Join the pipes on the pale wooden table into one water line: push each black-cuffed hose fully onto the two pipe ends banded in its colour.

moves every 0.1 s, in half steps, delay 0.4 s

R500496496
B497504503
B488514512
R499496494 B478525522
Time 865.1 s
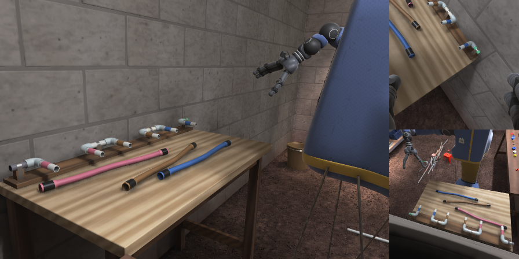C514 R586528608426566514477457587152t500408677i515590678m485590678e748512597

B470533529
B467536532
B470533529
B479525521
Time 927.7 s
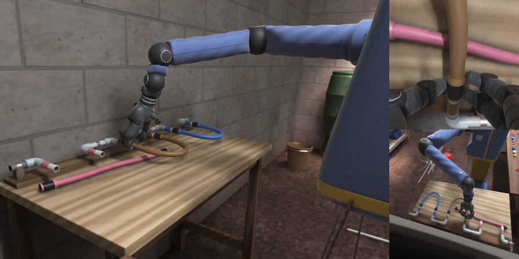C514 R442584520465593514448493415026t500476676i515525678m485524678e564481559

R502484496
R505464494t500499500
R505448488500496498500
R500448480501484494500
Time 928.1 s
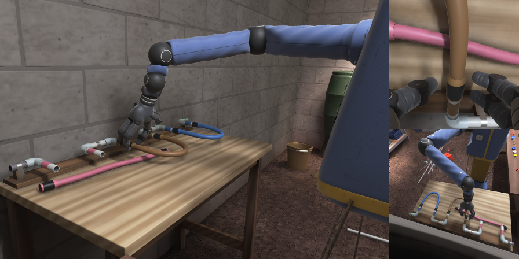C514 R442584520465593514448493415050t500464676i515536678m485536678e564481559

R487456463503470492500
R471464443505458492500
R458476428507450493500e452474456
R451490419509446493500
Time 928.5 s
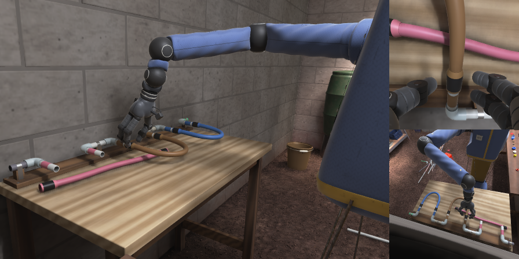C514 R442578519465593514449493414051t500463677i515536679m485536678e565478559

R445498415510442495500
R445500415512442497500
R447502417510442497500
R447502417509442495500e438490428
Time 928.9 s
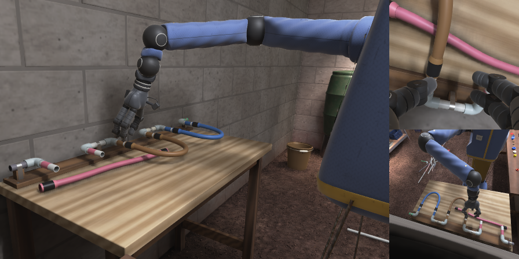C514 R438571510467594508470497405051t500463677i515536679m485536678e559472553

R447504419503444490500e437492420
R447502421497444488500e434500412
R448506425493444487500e436506408
R450508427491444489500
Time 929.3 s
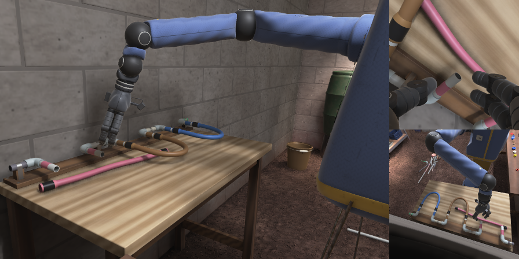C514 R426572491469595501517506402051t500463677i515536679m485536678e546469540

R456514436491450491500
R465520447490458495500
R477524464494472499500
R488530477498486502500
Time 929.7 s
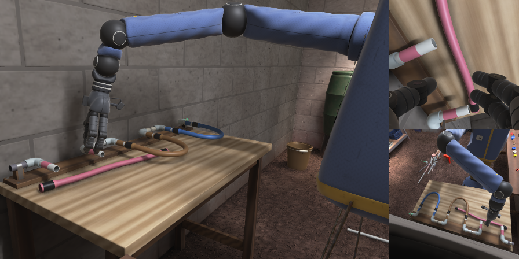C514 R415573474480597489556502417051t500462677i515536679m485536678e533467522

R495524488
R501512494
hold
hold
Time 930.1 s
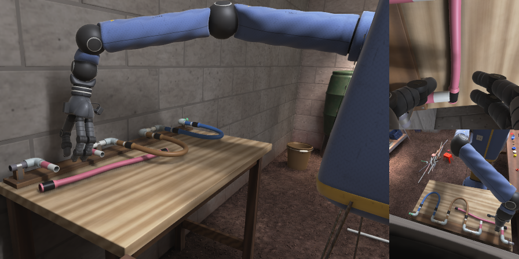C514 R407578462490597478578494438051t500462677i515536679m485536678e523471505

hold
hold
hold
R502498500
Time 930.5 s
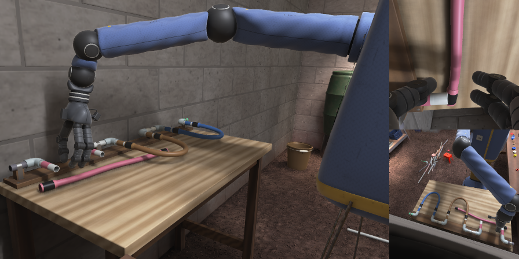C514 R406581461489597478580495440051t500462677i515536679m485536678e522473503

R504498500
hold
R502496500
hold
R502500498
R503516492
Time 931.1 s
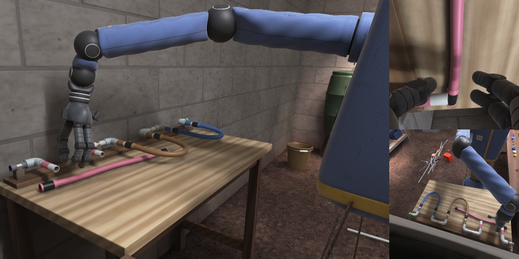C514 R407581461489597478579495439051t500462677i515536679m485536678e522473504

R501532488
R499544486
R497548486t500504500i500495500m500495500
R499542488t500512500i500487500m500488500
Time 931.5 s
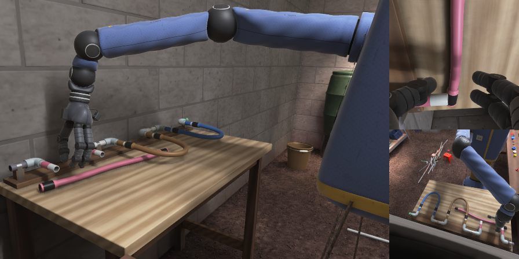C514 R407582461489597478579495439051t500462677i515536679m485536678e522473504

R499528492t500512500i500487500m500488500
R500514496t500512500i500487500m500487500
Rt500503499i500496499m500497499
Rt500511496i500490497m500491497
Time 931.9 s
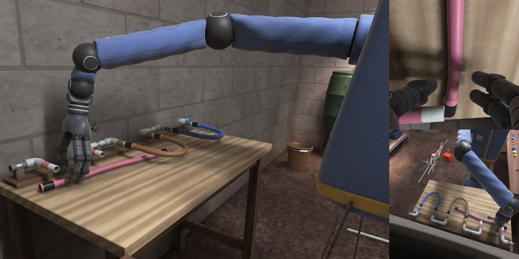C514 R406592458489597478579495439047t500464677i515534679m485534678e521479502

R502498498t500519492i500484494m500485494
Rt500522491i500482493m500483494
Rt500499501i500499500m500501501
Rt500508498i500492498m500495499
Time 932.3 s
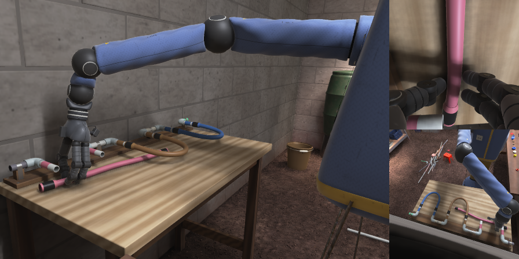C514 R406594458489597478579495439022t500477676i515521678m485522678e520482501

Rt500516494i500486495m500488496
Rt500519492i500484494m500486495
Rt500517493
Rt500515494i500486495m500488496
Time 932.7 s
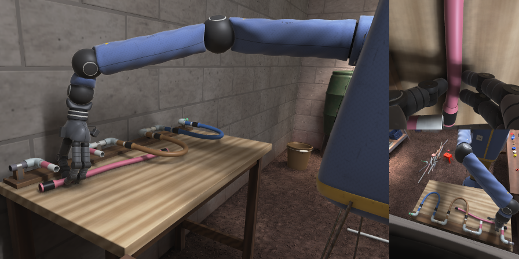C514 R406595458489597478579495439018t500479676i515520678m485519677e520482501

Rt500514494m500489496
Rt500514495i500487496m500490497
Rt500513495i500488496
Rm500491497
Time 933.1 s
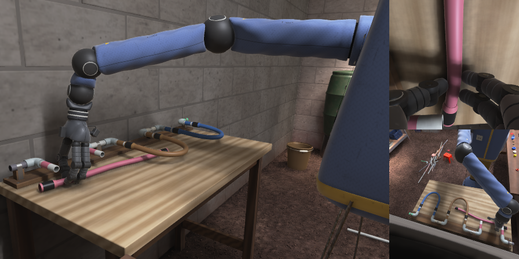C514 R406595458489597478579495439017t500480676i515520678m485519677e520482501

R508496497t500512496
R524494496i500489497m500492497
R542492498t500511496
R558494505
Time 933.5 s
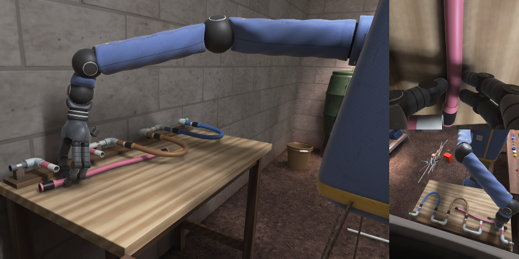C514 R406595458489597478579495439017t500479676i515520678m485519678e520482501

R565496512t500510496i500490496
R564496520t500510497i500491497m500493498
R556498523
R541500518t500509497
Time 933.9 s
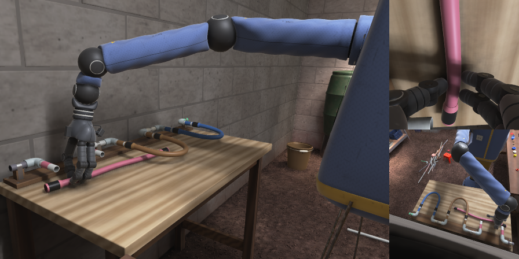C514 R412594457489597478579495439017t500479676i515519678m485519678e523481506

R525500510
R512500505t500508497i500492497m500494498
hold
Rt500507498i500493498
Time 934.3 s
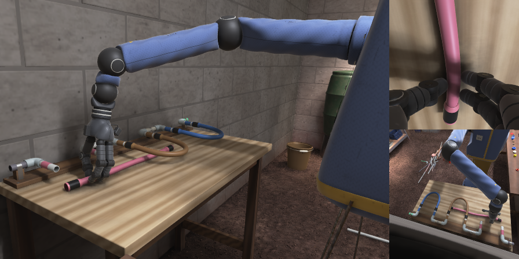C514 R424594462488597478579496439017t500479676i515519678m485519678e530479521

hold
hold
Rm500495498
R500498496t500506498
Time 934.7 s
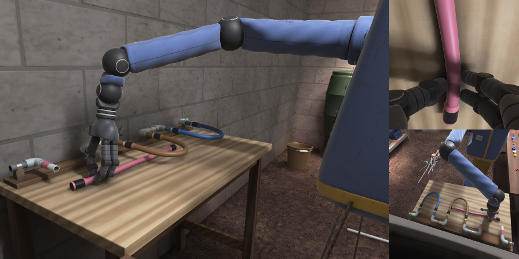C514 R426594463489597478579495439017t500479676i515519678m485519678e533479524

Ri500494498
hold
hold
R500496498t500504499i500496499m500497499
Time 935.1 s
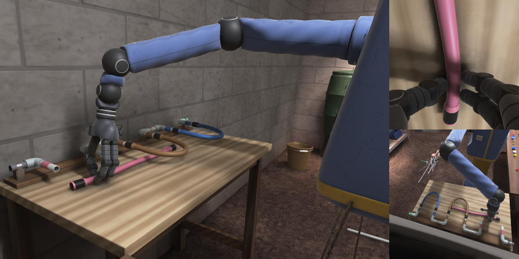C514 R426594463489597478579495439018t500479676i515519679m485519678e533479524

R500494498t500497499i500503499m500504499
R500490498t500487500i500513499m500513500
R502488498t500484500i500516499m500516500
R502490498
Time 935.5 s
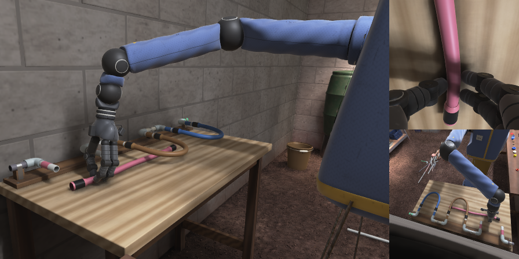C514 R426594463489597478579495439018t500479676i515519679m485519678e532479524

Ri500507500
hold
hold
hold
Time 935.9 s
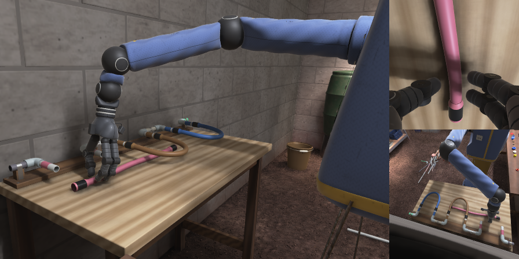C514 R426593463489597478579495439038t500469676i515529678m485530678e533478524

hold
hold
R502476500e500484498
R500454498498500500500
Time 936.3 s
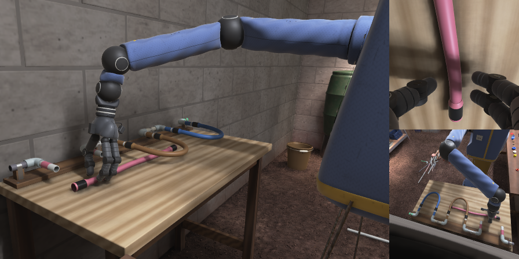C514 R426592463489597478579495439050t500463676i515535678m485536678e533478524

R488454479495496506500
R476472458491492509500
R470488451487492507500
R473496461488494503500
R486500477492496499500
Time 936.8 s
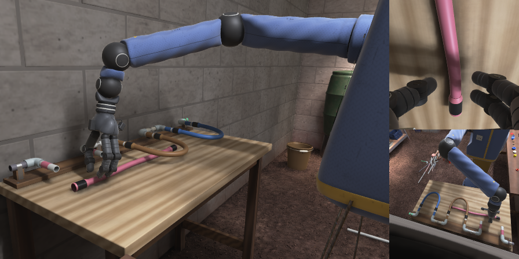C514 R426588463489597477579495439050t500463676i515535678m485536678e533475524

hold
hold
hold
R501510494498502502500t500504500i500497500m500496500
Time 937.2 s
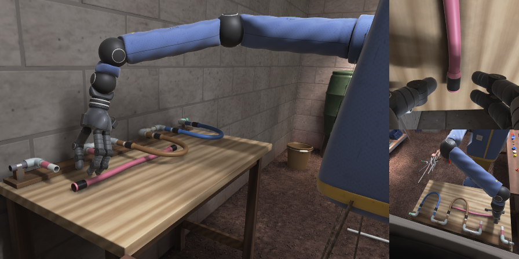C514 R421585454486594469583494444050t500463676i515535678m485536678e531477522

R499524490498502504500i500496500m500495500
R497534486498500504500t500504500m500495500
R495534486498500502500t500504500i500496500m500495500
R495530486498500502500t500504500i500496500m500495500
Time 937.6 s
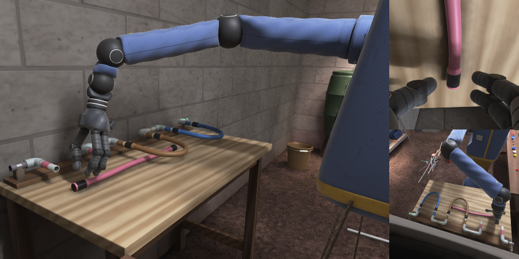C514 R420584454487594468583493445050t500463676i515535678m485536678e531477521

R497522490t500504500m500495500
Rt500504500i500496500m500495500
R500500498t500504500i500496500m500495500
Rt500504500m500495500
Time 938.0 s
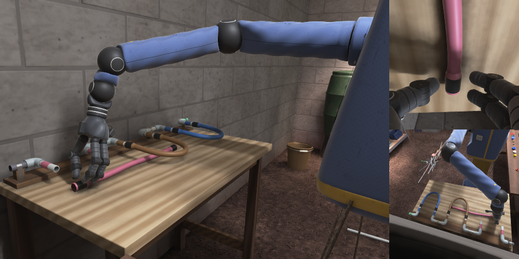C514 R419591451485593466583493444041t500467676i515531678m485531678e531483522

Rt500504500i500496500m500495500
Rt500504500m500495500
Rt500504500i500496500m500495500
Rt500499500m500495500
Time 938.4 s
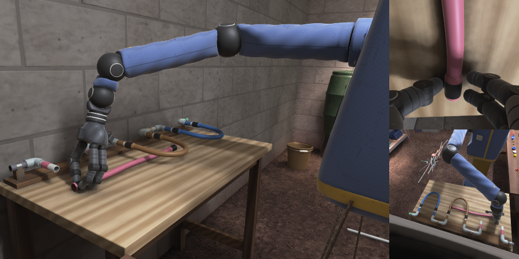C514 R418594450485593466583493444031t500472676i515527677m485525678e530485521

Ri500496501m500501500
Rt500505498i500498499m500496498
Rt500517494i500492497m500490496
Rt500525490i500485494m500482493
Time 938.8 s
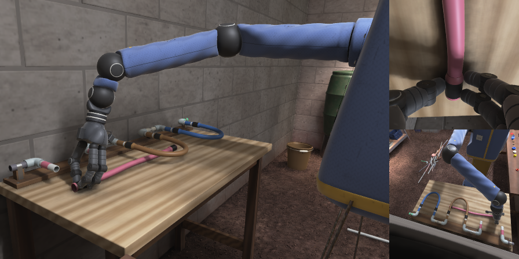C514 R418594450484593466583493444023t500476676i515523678m485520678e530485521

Rt500525489i500482493m500481492
R502496496500502500500
R500484496500514498500t500523490i500481493m500481493
R501470494502526498500
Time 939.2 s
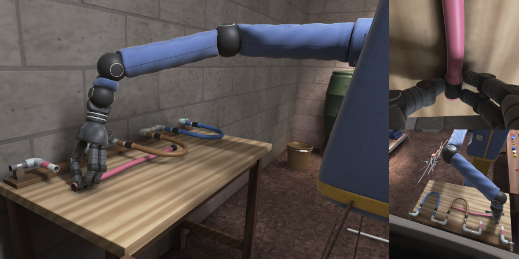C514 R418594450484593466583493444020t500477676i515521678m485519678e530485521

R499464494502534500500
R499466492502536500500
R499474492500538498500e503498506
R497480490500540498500
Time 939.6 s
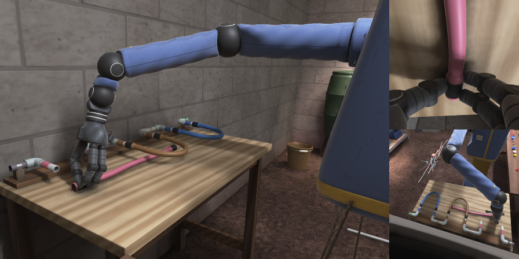C514 R418593450484593466580493441018t500479675i515521677m485518677e531485522

R497486492502540498500
R497488492502538498500
R497492494502538500500
R495494493502538500500
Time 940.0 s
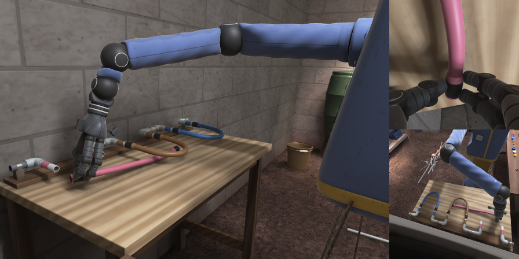C514 R418587449476593472563493422017t500479675i515521677m485517678e532484524

R495496493500540498500
R493498493500540498500
R492500495502540500500
R490498495502538500500
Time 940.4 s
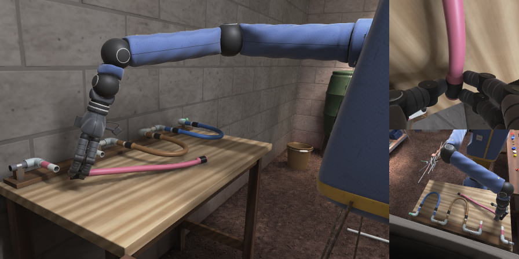C514 R417585448470594481538493408017t500479675i515521677m485517678e532485523

R492496495500538500500
R490496495500540500500
R490498497502540500500
R488498495502538500500
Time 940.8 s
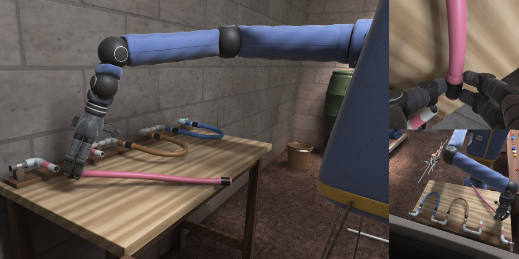C514 R415584448467594490509493401017t500479675i515521677m485517678e530487520

R488496497502538500500
R490496497502538500500e478498456
R490498497500536500500e480498458
R490498497500532500500
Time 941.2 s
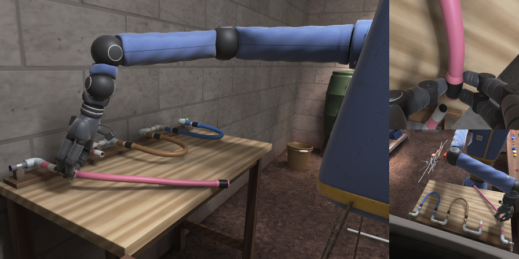C514 R413584447465594500481493402017t500479675i515521677m485517678e526488514

R496498500502520500500
R498494498
hold
hold
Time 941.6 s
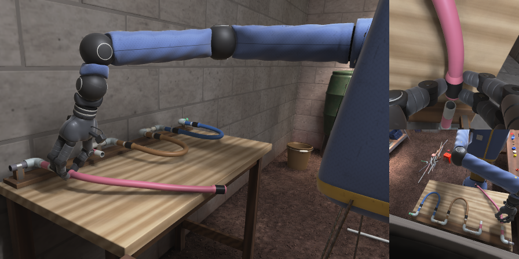C514 R410584447467594509455493411017t500479676i515521677m485517678e522488506

hold
hold
hold
R502496500
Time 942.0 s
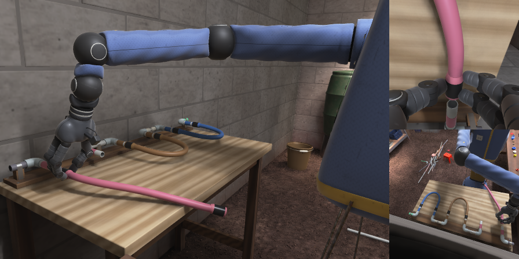C514 R409584447468594513448493415017t500479676i515521677m485517678e521488503

hold
hold
R502498500
hold
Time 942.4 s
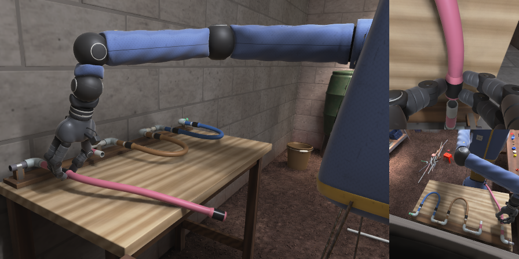C514 R409584447468594513448494415017t500479676i515521677m485517678e521488503

R500496500
R496494502i500481492
R494494503500500502500
R493496505502500502500
R491496505502500502500
R492494503502500504500
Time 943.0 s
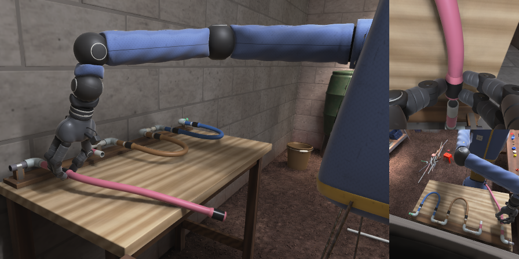C514 R409584447468594513448494415017t500479676i515521677m485517678e521488503

R491494505
R491496507
R491496505
R491496505
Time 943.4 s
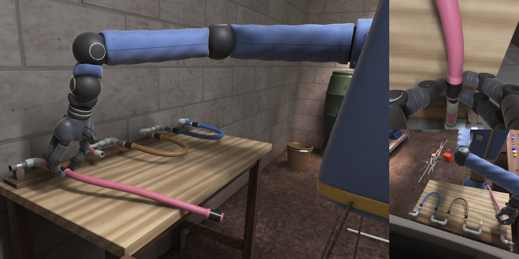C514 R407584449466593513448493415017t500479676i515521677m485517678e521488502

R493496505
R493498505
R491498505
R491496507
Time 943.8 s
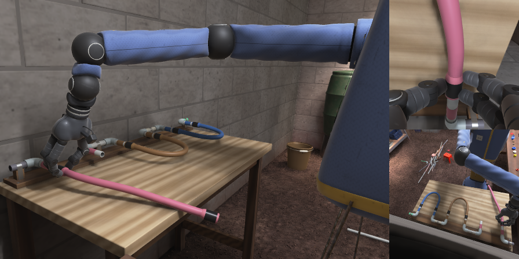C514 R405584450465593514448493415017t500479676i515521677m485517678e521488502

R491496507
R489496507
R489498509
R489498507
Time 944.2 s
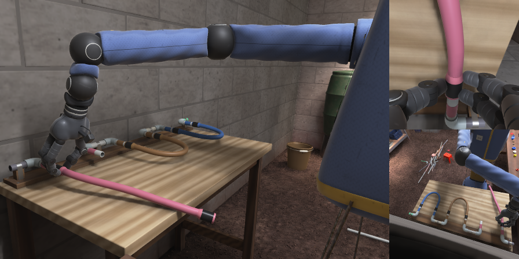C514 R403584451465593514448493415017t500479676i515521677m485517678e520488501

R489496509
R487498511
R483498513
R481498514i500483494m500481492
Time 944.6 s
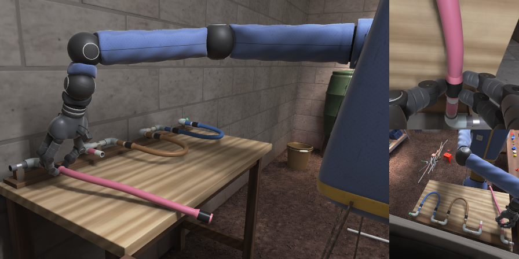C514 R401584452466593513448493415017t500479676i515521677m485517678e520488500

R483498513
R481496514
R478496518
R474498520
